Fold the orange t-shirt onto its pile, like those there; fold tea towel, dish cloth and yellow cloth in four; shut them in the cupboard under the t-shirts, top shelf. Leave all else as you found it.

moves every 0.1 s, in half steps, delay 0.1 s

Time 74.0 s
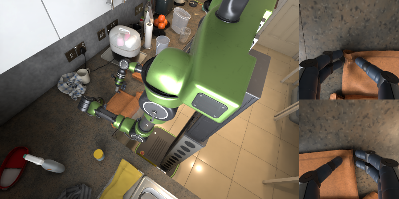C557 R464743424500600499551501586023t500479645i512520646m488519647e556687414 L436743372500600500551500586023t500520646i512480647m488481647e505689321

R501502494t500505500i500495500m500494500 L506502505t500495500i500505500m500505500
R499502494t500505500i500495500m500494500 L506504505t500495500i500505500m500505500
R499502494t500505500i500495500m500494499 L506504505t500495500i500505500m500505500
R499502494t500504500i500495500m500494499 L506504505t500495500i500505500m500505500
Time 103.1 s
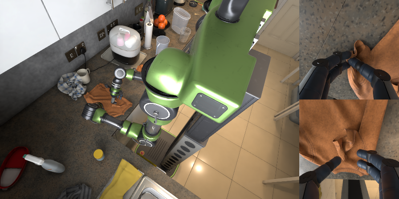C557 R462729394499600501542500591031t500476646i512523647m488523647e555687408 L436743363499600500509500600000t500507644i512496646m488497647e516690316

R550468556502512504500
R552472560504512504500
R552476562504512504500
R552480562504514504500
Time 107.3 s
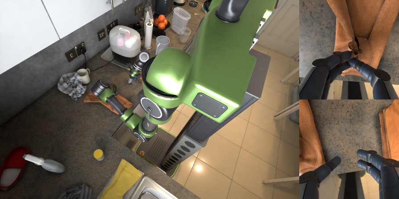C557 R488719426489599507562501578031t500476646i512523647m488523647e582690406 L455729390500600500554500584000t500507644i512496646m488497647e511690321

L516538520502512500500
L514538518502512500500
L512532515500510500500
L509522511500508500500
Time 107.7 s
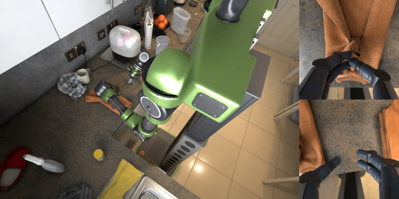C557 R488719426489599507562501578031t500476646i512523647m488523647e582690406 L457736394500600500560500580000t500507644i512497646m488497647e511690322

L505512507
hold
hold
hold
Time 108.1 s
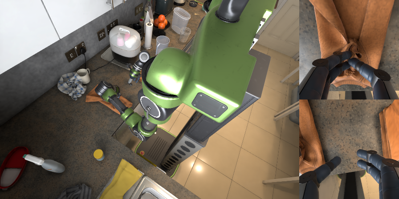C557 R488719426489599507562501578031t500476646i512523647m488523647e582690406 L458738395500600500562500579000t500507644i512497646m488497647e510689323

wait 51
L500500496
L501500492
L499500488
L500500486
L500502484
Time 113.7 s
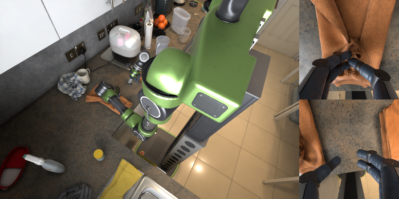C557 R488719426489599507562501578031t500476646i512523647m488523647e582690406 L458739394500600500562500579000t500507644i512496646m488497647e511690322

L500502482
L500502484
L499500488
hold
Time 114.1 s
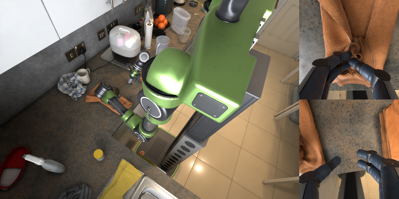C557 R488719426489599507562501578031t500476646i512523647m488523647e582690406 L458739391500600500562500579000t500507644i512497646m488497647e512690321

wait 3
Lt500474484i500520488m500523487
Lt500485491i500510493m500512492
Lt500504499i500493499m500493498
Lt500516501i500484500m500486499
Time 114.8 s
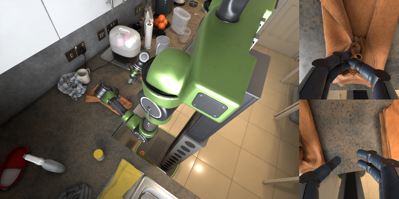C557 R488719426489599507562501578031t500476646i512523647m488523647e582690406 L457739391500600500562500579000t500507644i512496646m488497646e512690321

Lt500519502i500480501m500479500
Lt500515502m500483501
Lt500506501i500493501m500491501
hold
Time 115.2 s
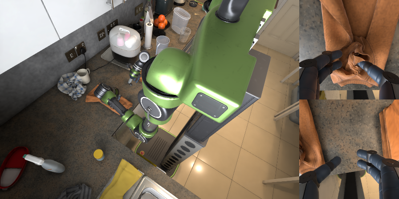C557 R488719426489599507562501578031t500476646i512523647m488523647e582690406 L457739391500600500562500579030t500524645i512477646m488478646e512690321

Lt500499500
Lt500495498i500504499m500504499
L504500500t500491497i500507498m500507498
L506500505
L507500507t500496500i500503500m500503500
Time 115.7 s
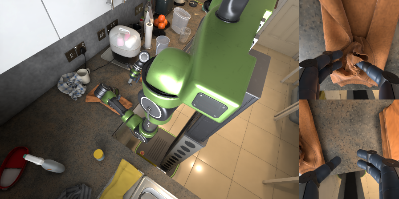C557 R488719426489599507562501578031t500476646i512523647m488523647e582690406 L458739391500600500562500579021t500519643i512481645m488481645e512690321

L507500509t500500501m500500501
L509502509t500502501i500499501
L509502511t500501501
L509502511t500501501
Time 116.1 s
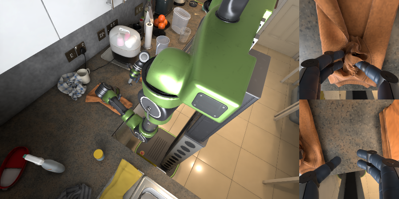C557 R488719426489599507562501578031t500476646i512523647m488523647e582690406 L459739392500600500562500579019t500518644i512482646m488482646e512690321

L507500509t500501501
L507496507
L506484505
L502470502t500505501i500495501m500495501
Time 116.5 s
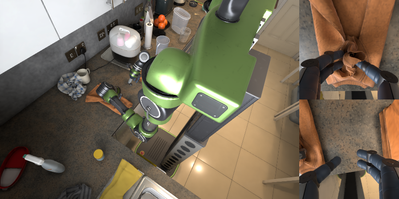C557 R488719426489599507562501578031t500476646i512523647m488523647e582690406 L460739394500600500562500579020t500519645i512482646m488482646e512690321

L492454501
L480444502502498502500
L466442502504494504500t500502500
L455448505504492504500
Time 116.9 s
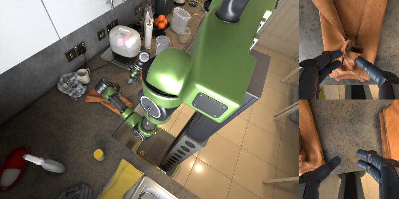C557 R488719426489599507562501578031t500476646i512523647m488523647e582690406 L458731395500600501561500579029t500523646i512478647m488477647e510689323

L443456506503490506500
L433462509505490507500
L429470508505490509500
L424474510505490509500
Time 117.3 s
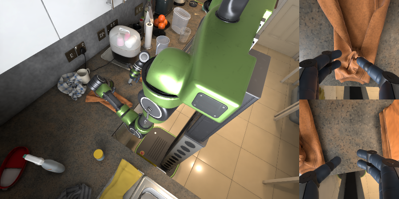C557 R488719426489599507562501578031t500476646i512523647m488523647e582690406 L447724396496600503557500582030t500524646i512477647m488477647e505688326

L424478512505490509500
L422482514505490507500
L422486514505490507500
L420490515505492507500
